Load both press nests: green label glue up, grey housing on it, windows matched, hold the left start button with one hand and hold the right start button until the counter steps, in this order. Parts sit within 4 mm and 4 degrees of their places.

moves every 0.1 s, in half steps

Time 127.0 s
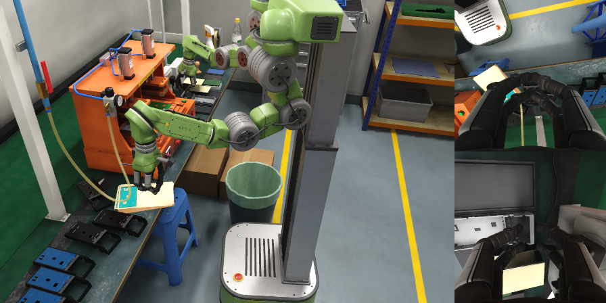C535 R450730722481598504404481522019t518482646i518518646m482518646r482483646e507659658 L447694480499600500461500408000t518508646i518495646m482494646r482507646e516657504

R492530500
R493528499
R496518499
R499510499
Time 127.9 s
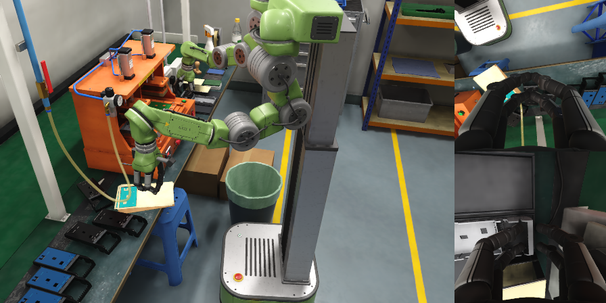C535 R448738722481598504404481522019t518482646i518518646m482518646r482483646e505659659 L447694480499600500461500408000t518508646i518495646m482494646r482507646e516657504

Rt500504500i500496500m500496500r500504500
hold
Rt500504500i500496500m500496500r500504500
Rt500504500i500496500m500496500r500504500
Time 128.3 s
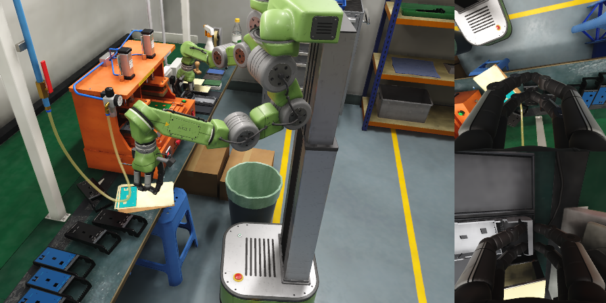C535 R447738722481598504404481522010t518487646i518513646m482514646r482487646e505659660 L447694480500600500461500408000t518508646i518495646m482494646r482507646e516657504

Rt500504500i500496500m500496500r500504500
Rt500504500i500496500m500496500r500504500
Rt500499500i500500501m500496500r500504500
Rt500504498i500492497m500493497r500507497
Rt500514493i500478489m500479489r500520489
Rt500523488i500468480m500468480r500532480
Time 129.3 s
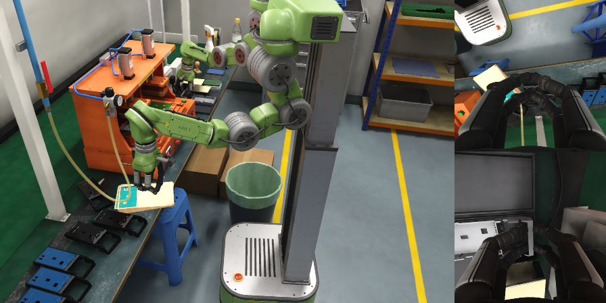C535 R448738722482598504404481522001t518492645i518509646m482509646r482492645e505659660 L447694480499600500461500408000t518508646i518495646m482494646r482507646e516657504

R501474499i500467479
R501462499
R503452497
R504446498
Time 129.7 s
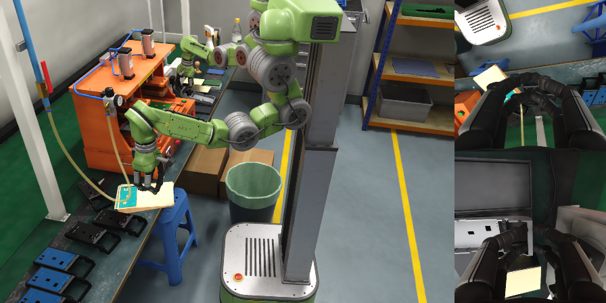C535 R448732722481598504404481522001t518491645i518509646m482509645r482491645e505658658 L447694480500600500461500408000t518508646i518495646m482494646r482507646e516657504

R507440498
R511436497
R513438495
R515442495
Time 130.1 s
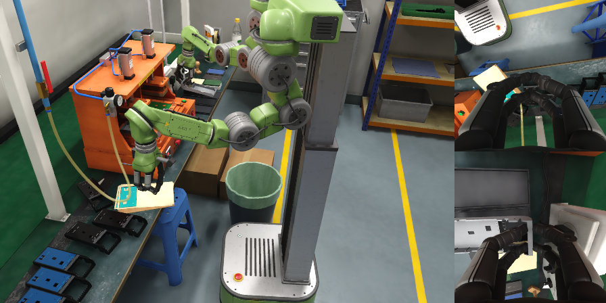C535 R449718722481598505404481522001t518491645i518509645m482509645r482491645e507655657 L447694480500600500461500408000t518508646i518495646m482494646r482507646e516657504

R513454495
R510470495
R506486497
hold
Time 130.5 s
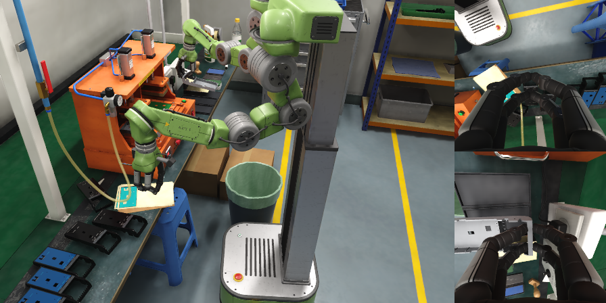C535 R451711721481598504404481522001t518491645i518509645m482509645r482491645e508654656 L447694480499600500461500408000t518508646i518495646m482494646r482507646e516657504

hold
hold
R504496490500490500500
R504492481503480500500
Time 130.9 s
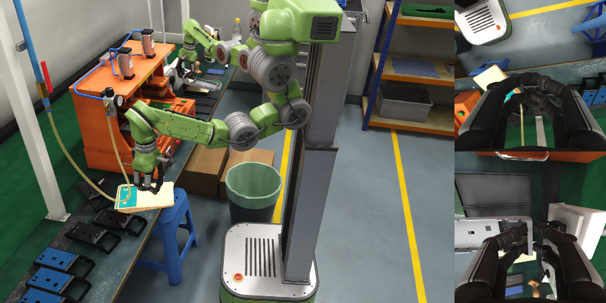C535 R451711721481598504404481519001t518491645i518509645m482509645r482491645e508654656 L447694480500600500461500408000t518508646i518495646m482494646r482507646e516657504

R503488467506464497500
R503486453507448496500t500522487i500468480m500469481
R505484442510436495500
R505482436511430494500
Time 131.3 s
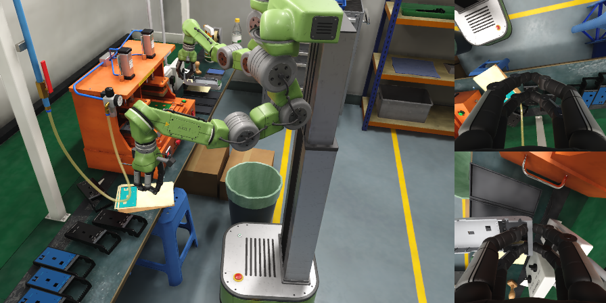C535 R452708712482598503403483482001t518491645i518509645m482509645r482491645e510657650 L447694480500600500461500408000t518508646i518495646m482494646r482507646e516657504

R504482440510432495500
R504484449508440497500
R505488463506458497500
R504494479503474497500 Lt500497499
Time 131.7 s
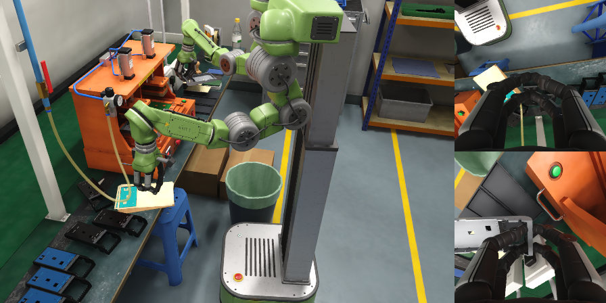C535 R452705701484599503419488442001t518491645i518509645m482509645r482491645e513660643 L447694480500600500461500408000t518508646i518495646m482494646r482507646e516657504

R501496490
hold
hold
R501498499500500500500
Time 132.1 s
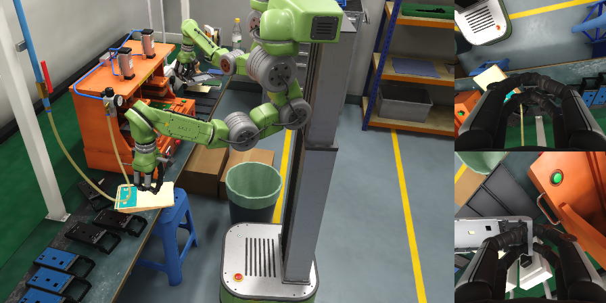C535 R452705700484599502422489438001t518491645i518509645m482509645r482491645e513660643 L447694480500600500461500408000t518508646i518495646m482494646r482507646e516657504

Lt500498499
B496507494
B488519485
B480532475
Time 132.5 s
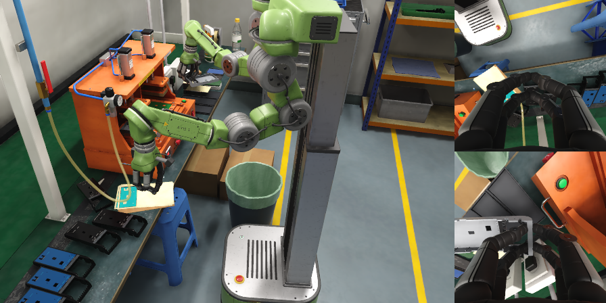C535 R459706699485599502421489440001t518491645i518509645m482509645r482491645e516660640 L447694479500600499458499409000t518508646i518495646m482494646r482507646e517657501

B474542469
B471547465
B472547465
B475542468
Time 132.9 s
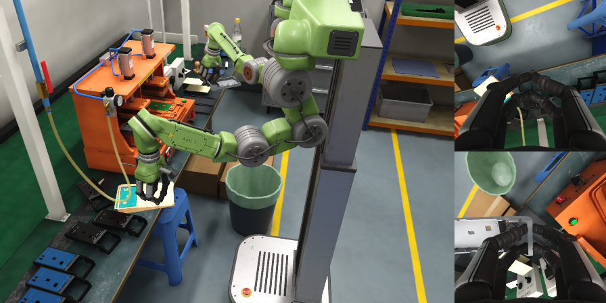C535 R486704685484599505415489449001t518491645i518509645m482509645r482491645e535660623 L452694467499600500449500414000t518508646i518495646m482494646r482507646e522657485

B480533474
B488520483
B496507493
hold
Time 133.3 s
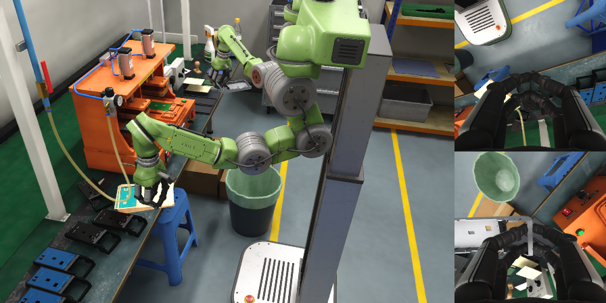C535 R495704681485599505413489452001t518491645i518509645m482509645r482491645e544660615 L451694465499600500445500416000t518508646i518495646m482494646r482507646e523657477

hold
hold
hold
hold
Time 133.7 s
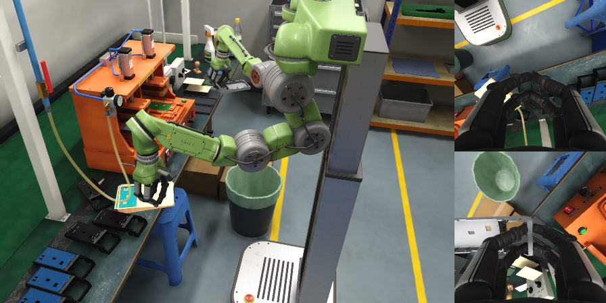C535 R494705683485599504413489452001t518491645i518509645m482509645r482491645e544660615 L451694467500600500445499416000t518508646i518495646m482494646r482507646e523657478

hold
hold
Rt500523486r500532479
hold
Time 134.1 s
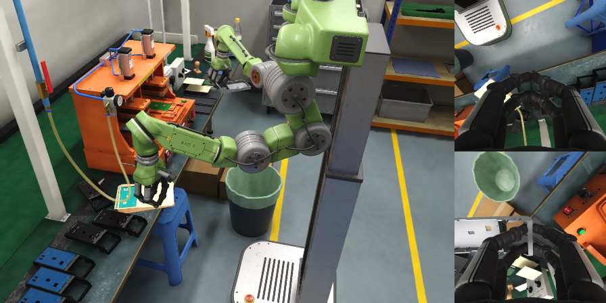C535 R495705682485599505413489452001t518492645i518509645m482509645r482491645e544660615 L451694466499600500445500416000t518508646i518495646m482494646r482507646e523657478

R503498497500498500500
R504496490501490499500
R505494480503476497500
R503490465505456494500
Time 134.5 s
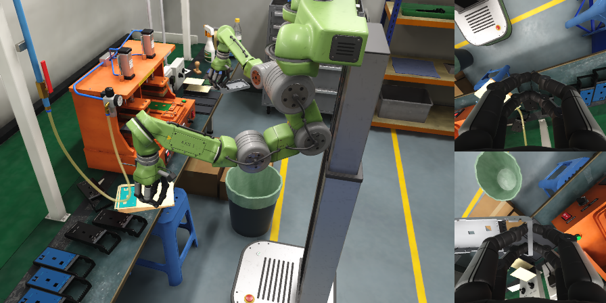C535 R495705679486599504420491441001t518492645i518509645m482509645r482491645e544660614 L451694466499600500445500416000t518508646i518495646m482494646r482507646e523657478

R503488450508440494500
R500488439507424493500
R497488434508414491500
R494488431508412491500
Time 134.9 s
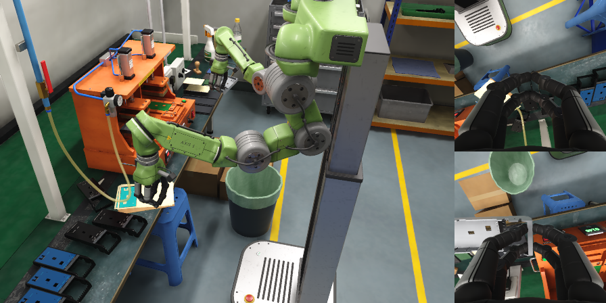C535 R495702666489599504466500406001t518492645i518509645m482509645r482491645e546663606 L451694466500600500445500416000t518508646i518495646m482494646r482507646e523657478

R492490429505410491500
R491490431505410491500
R488492434504410493500e503494470 Le499502499
R487492435503410491500
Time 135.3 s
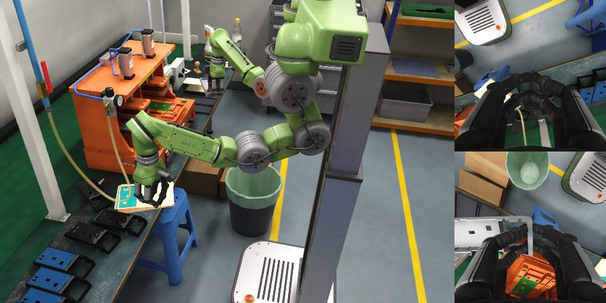C535 R492700651494600502533504406001t518492645i518509645m482509645r482491645e547664599 L451694466499600500445500416000t518508646i518495646m482494646r482507646e523657478

R485494434501410493500
R482496434501410493500
R481496436501412493500
R481496444500420494500
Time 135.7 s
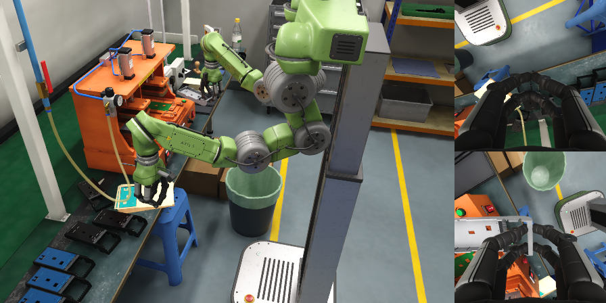C535 R488700637499600501585502448001t518492645i518509645m482509645r482491645e547664593 L451694466499600500445500416000t518508646i518495646m482494646r482507646e523657478

R484498452498434496500
R488500466499454499500
R494500480500472500500
R500498492499488501500m500470482
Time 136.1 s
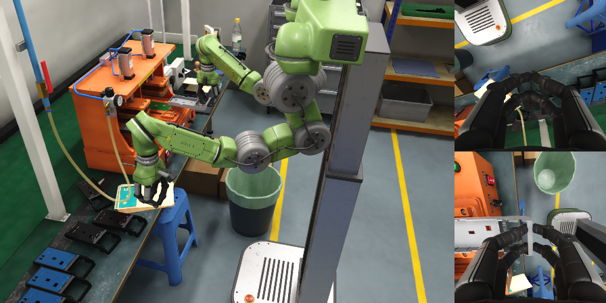C535 R485700630500600501597500477001t518492645i518509645m482509645r482491645e546665591 L451694466500600500445500416000t518508646i518495646m482494646r482507646e523657478

hold
hold
R500498500
hold
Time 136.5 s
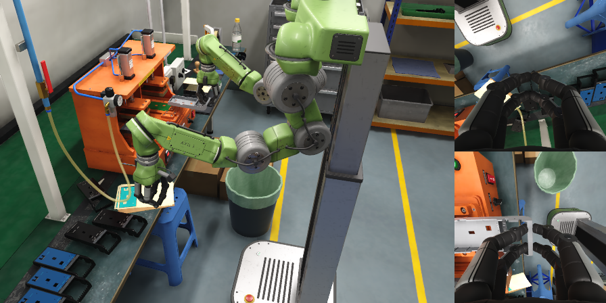C535 R485700630500600500597500477001t518492645i518509645m482509645r482491645e546664591 L451694466499600500445500416000t518508646i518495646m482494646r482507646e523657478

R499500499500500500500
R487502502
R472504507e475494512
R451510511501500499500e460486520
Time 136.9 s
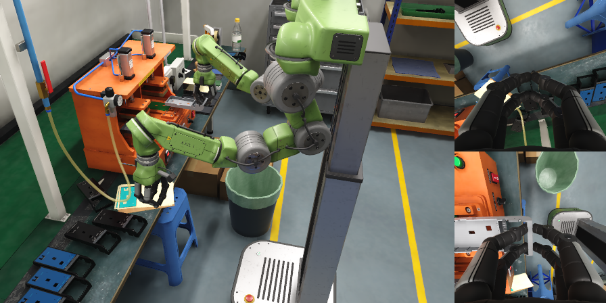C535 R481701631500600500597499477001t518492645i518509645m482509645r482491645e543664593 L451694466499600500445500416000t518508646i518495646m482494646r482507646e523657478

R431512515e443480526
R414510518e434478529
R409506521502500504500
R417504518
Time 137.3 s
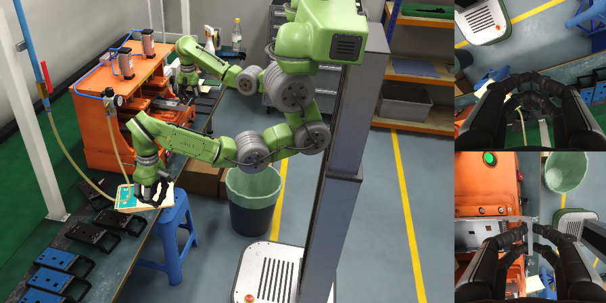C535 R462703636501600500597499477001t518492645i518509645m482509645r482491645e529659599 L451694466499600500445500416000t518508646i518495646m482494646r482507646e523658478

R431502515502500504500
R454500511
R475498506502500504500
R490498502
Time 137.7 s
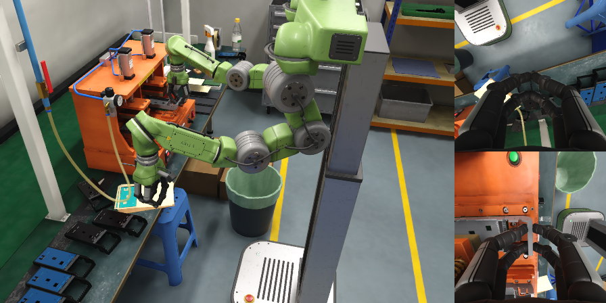C535 R453704638500600500597500477001t518492645i518509645m482509645r482491645e520656602 L451694466499600500445500416000t518508646i518495646m482494646r482507646e523657478

hold
hold
hold
hold
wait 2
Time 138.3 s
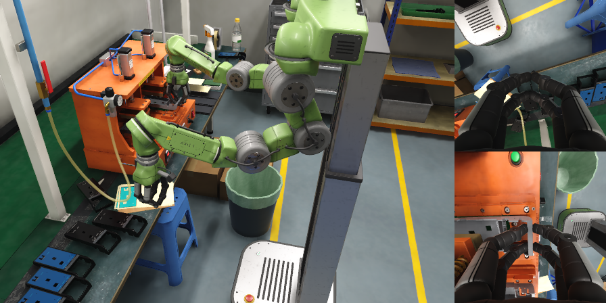C535 R452704638499600500597501477001t518492645i518509645m482509645r482491645e520656602 L451694466500600500445500416000t518508646i518495646m482494646r482507646e523657478

R504498498t500524485i500469481m500470483
hold
R503498500
hold
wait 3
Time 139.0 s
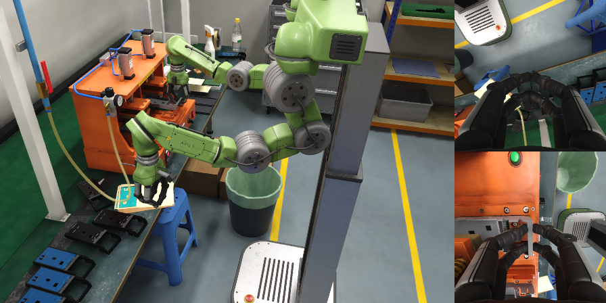C535 R453704638499600500597501477001t518492645i518509645m482509645r482491645e520656602 L451694466499600500445500416000t518508646i518495646m482494646r482507646e523657478

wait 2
R503500497499498501500
R503504497
R504506498
R504506498
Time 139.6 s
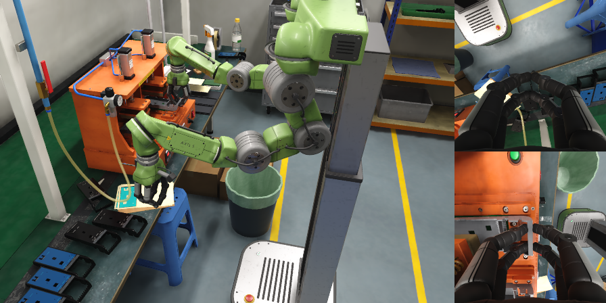C535 R453705638499600500597501478001t518492645i518509645m482509645r482491645e521657602 L451694466499600500445500416000t518508646i518495646m482494646r482507646e523657478

R504506498500500500500
R503506497500500497500
R501506499498500496500
R500502500498500496500
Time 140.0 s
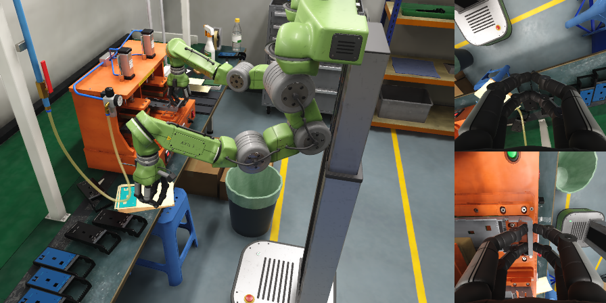C535 R453707637501600499597499478001t518492645i518509645m482509645r482491645e520657602 L451694466499600500445500416000t518508646i518495646m482494646r482507646e523657478

hold
hold
R501500499500500500500
hold
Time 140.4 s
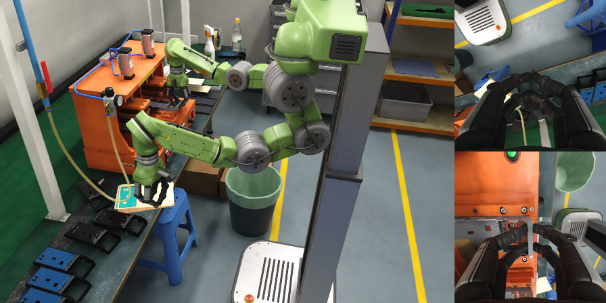C535 R453707637502600499597498478001t518492645i518509646m482509645r482491645e519656603 L451694466499600500445500416000t518508646i518495646m482494646r482507646e523657478

hold
Rt500518489i500475487m500477488r500526485
R503498500t500507497i500491497m500492497r500509496
Rt500499500i500501500m500501500r500499500
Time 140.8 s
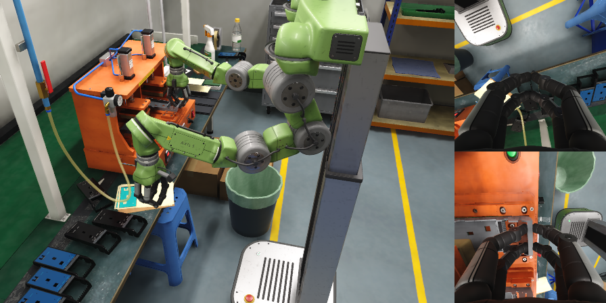C535 R453707637502600499597498478003t518491645i518510646m482510646r482491646e519656603 L451694466499600500445500416000t518508646i518495646m482494646r482507646e523657478

Rt500499500r500499500
Rt500499500i500501500m500501500r500499500
Rt500499500i500502500m500502500r500499500
Rt500496500i500505500m500505500r500495500
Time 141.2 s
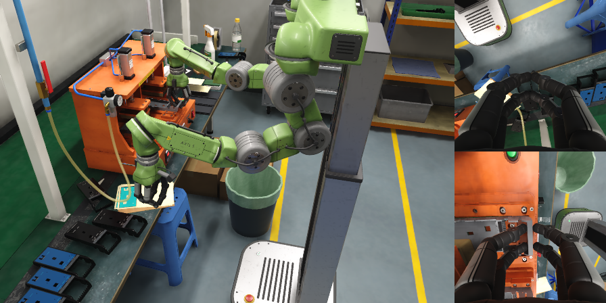C535 R453707637502600499597498478008t518488646i518512646m482512646r482488646e519656603 L451694466499600500445500416000t518508646i518495646m482494646r482507646e523657478

Rt500493500i500506500m500505500r500494500
Rt500495500
Rt500497501m500503501
hold
R501492499
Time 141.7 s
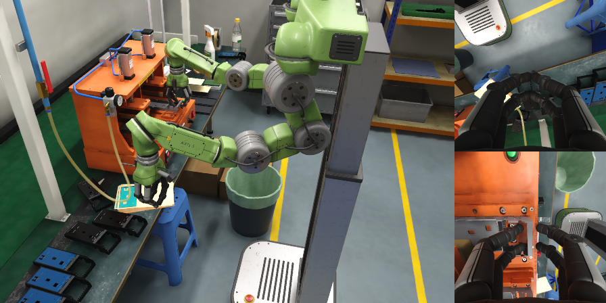C535 R453707637502600499597498478019t518482646i518517646m482517646r482483646e519656603 L451694466499600500445500416000t518508646i518495646m482494646r482507646e523657478

R501484499
R503476500
R503472500
R503474500
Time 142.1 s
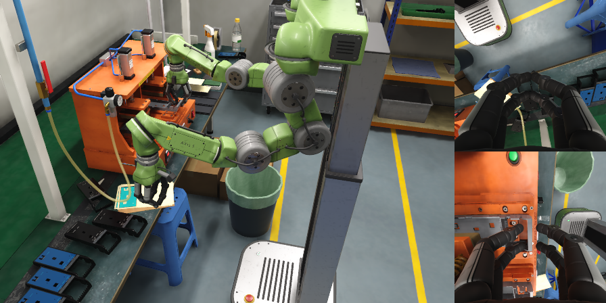C535 R453703638502600499597498478019t518482647i518518646m482518647r482483646e519654603 L451694466499600500445500416000t518508646i518495646m482494646r482507646e523657478

R501480499
R503488500
hold
hold
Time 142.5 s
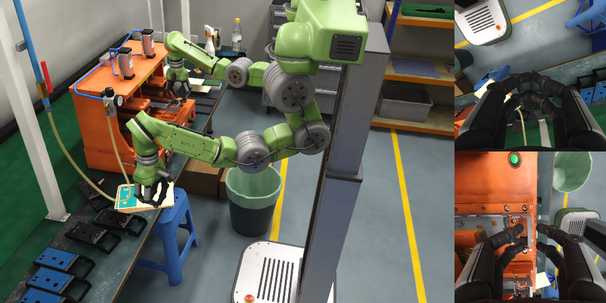C535 R453700638502600499597498478019t518482647i518518646m482518647r482483646e519653603 L451694466499600500445500416000t518508646i518495646m482494646r482507646e523657478

R501500499
R503498500t500503500i500498500m500497500r500502500 L501498501
R510496501501504501500t500505500i500496500m500495500r500504500 L500500511
R517494505502512504500t500505500m500495500 L498502528500500503500
R523494522502530507500t500505500i500496500m500495500r500504500 L495504555502500504500
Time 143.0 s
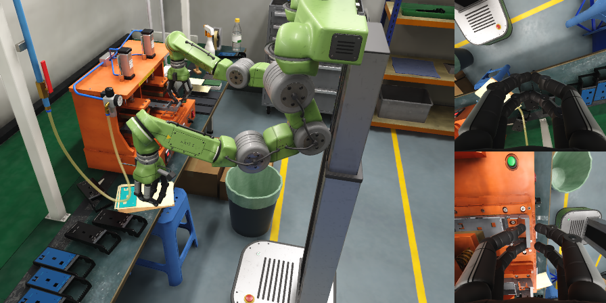C535 R454700638501600500597498475013t518486647i518515646m482515647r482485646e521654603 L451694468499600500445500416000t518508646i518495646m482494646r482507646e524658478

R524494539502548510500t500505500i500496500m500495500r500504500 L488504580502500504500
R517502557499564513500t500505500i500496500m500495500r500504500 L485506601502500507500
R508512573498578514500t500505500i500496500m500494500r500504500 L482508615503500508500
R493518584496584516500t500505500i500496500m500494500r500504500 L482508618503500508500
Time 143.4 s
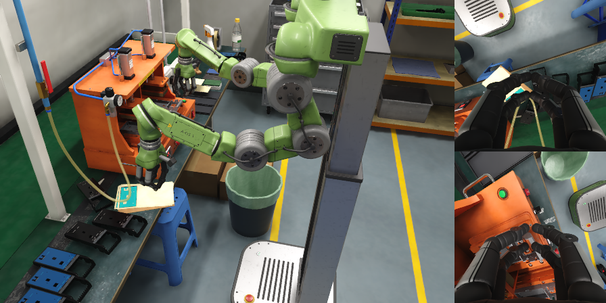C535 R458700650492600501574507433002t518493647i518510646m482508647r482490646e525654607 L447696490494600501445498416000t518508646i518495646m482494646r482507646e523659483

R483524585496584516500i500496500r500504500 L482508618503500508500
R476524579495576514500i500496500r500505500 L482508618503500508500
R472524567495564514500t500502499i500498499m500497498r500502499 L482508618503500508500
R476516549498546511500t500505498i500494498m500493497r500506498 L481508617503500508500
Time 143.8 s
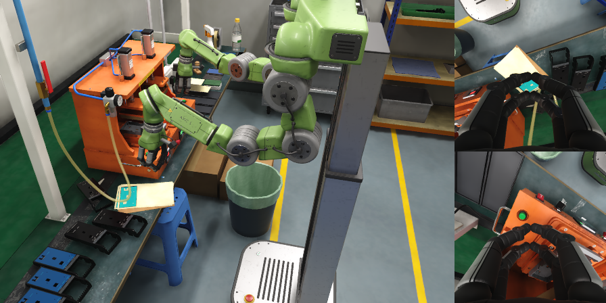C535 R452706668483598503525507403000t518495647i518508647m482506647r482492647e522652616 L443698517489599502446495416000t518508646i518495646m482494646r482507646e519660491

R485510530499528507500 L481508617504500507500
R495504511499514504500i500494498e493494507 L481508617506500508500e466506551
L480508615505500510500
L474512610503500508500
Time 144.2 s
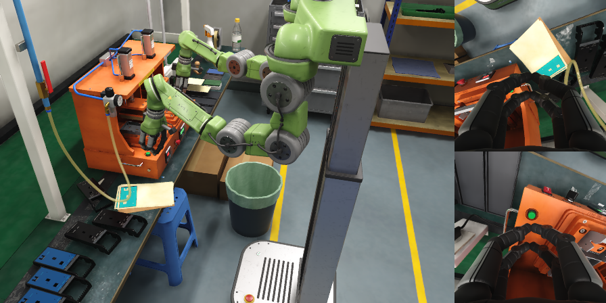C535 R450708672480598504511507401000t518496647i518508647m482505647r482493647e521651618 L438701543483599503446494416000t518508646i518495646m482494646r482507646e512660502

L464516600503500506500
Rt500503498i500495497m500495497r500505497 L456524582503500506500
L452524562
Ri500495498 L462520541
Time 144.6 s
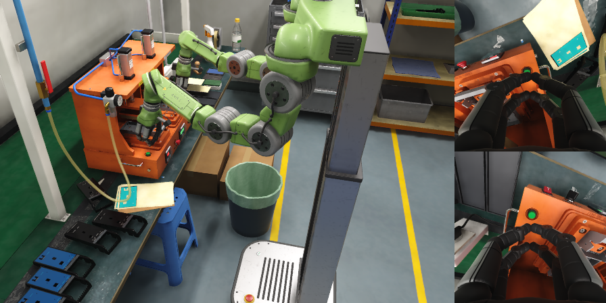C535 R450708672480598505511507401000t518495647i518508646m482505647r482493647e521651618 L430705561481598504446493416000t518508646i518495646m482494646r482507646e502656513

Ri500496498r500504498 L474512519
R503496497 L487506505
hold
hold
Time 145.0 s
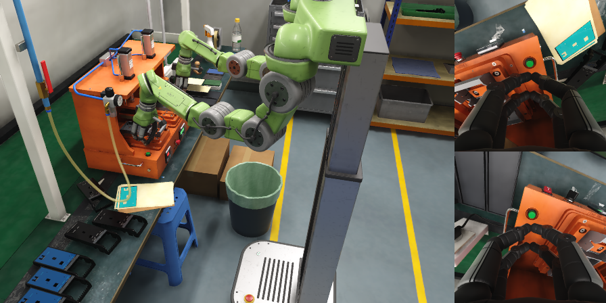C535 R450708672480598505511507401000t518495646i518508646m482505646r482492646e521651618 L425708566480598504446493416000t518508646i518495646m482494646r482507646e499655516

hold
hold
hold
R501498496r500504498 L498498496
L500498494
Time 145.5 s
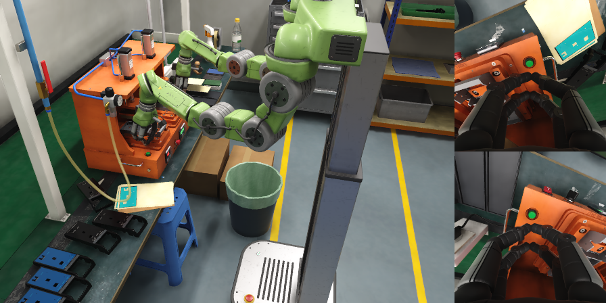C535 R450708672480598504511507401000t518496646i518508646m482505646r482492646e521651618 L425708565480598505446493416000t518508646i518495646m482494646r482507646e499655516

hold
Rt500502498m500496498
hold
Ri500496499
Rt500503499 L501502499
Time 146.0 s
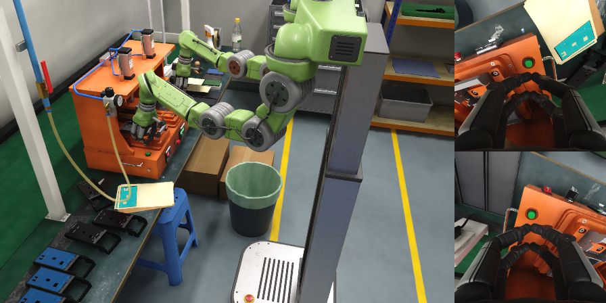C535 R450708672480598504511507401000t518495646i518508646m482505646r482492646e521651618 L425708565480598505446493416000t518508646i518495646m482494646r482507646e499655516

Rr500503499 L501510499
R501500496 L503520497
R503506497 L503528497
R503516497 L501534499
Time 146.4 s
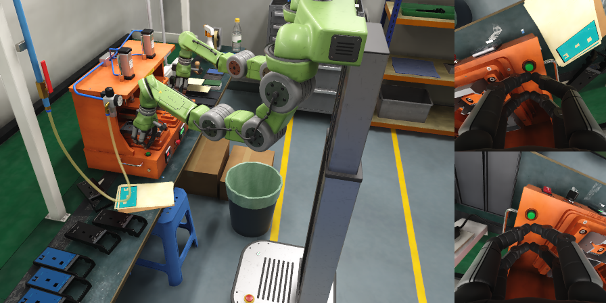C535 R450709672480598504512507401000t518495646i518508646m482505646r482492646e521651618 L425713565480598505446493416000t518508646i518495646m482494646r482507646e499656515

R504526498 L501536499
R503532497501502501500i500497498 L500530497
R503534497 L503526497
R503532497 L504524496
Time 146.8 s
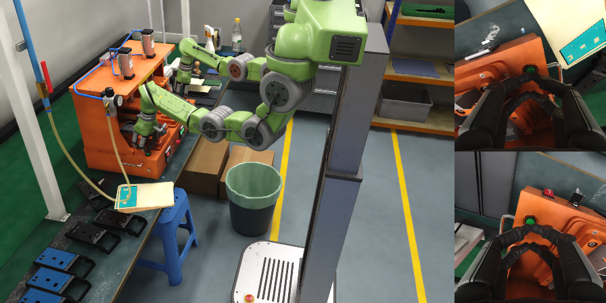C535 R450716672480598505511507401000t518495646i518508646m482505646r482492646e521654618 L425718566479598505446493416000t518509646i518496644m482495646r482507646e499658516

R501526499 L504528496
R500522497 L503532494499502499500
R500528497t500506497i500491497m500490495r500509496 L503532494m500501499
R500530500t500516492i500478489m500477487r500523488 L504532496t500498499
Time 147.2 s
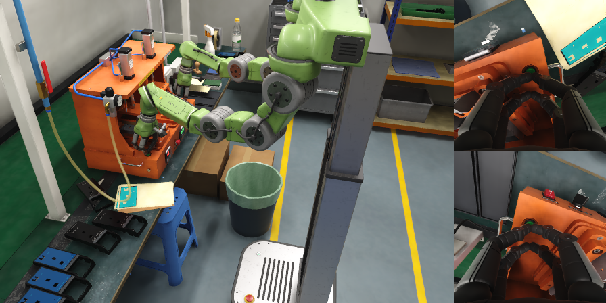C535 R450719672479598506511508401000t518496645i518508645m482504646r482493646e521655618 L424719565479598507446494416000t518508646i518496644m482496646r482508646e499658516

R500530500t500524485i500467479m500466476r500534477 Li500502501
R500530500i500466479 Lt500494497i500508498m500506496r500490495
Ri500466480 Lt500484492i500520490m500519488r500477487
Rt500522487 Lt500476486i500531480m500530478r500466477
